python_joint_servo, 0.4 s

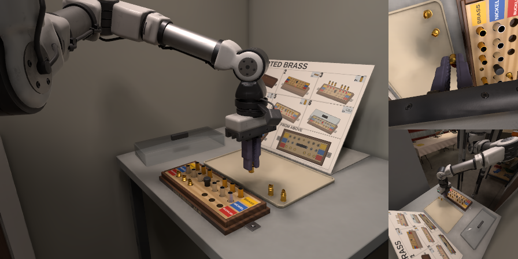R joints -34 105 107 116 83 69 36, 652 -158 80, 1 0 -100, -91 42 -1, 11. Torso joints 665. Base. Camera 73 -390 374, 79 52 -32, 53 -84 -6
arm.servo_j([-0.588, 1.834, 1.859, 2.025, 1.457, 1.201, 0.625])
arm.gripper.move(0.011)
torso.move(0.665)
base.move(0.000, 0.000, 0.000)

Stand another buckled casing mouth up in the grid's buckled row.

arm.servo_j([-0.810, 1.886, 1.870, 2.318, 1.530, 1.144, 0.552])
arm.gripper.move(0.006)
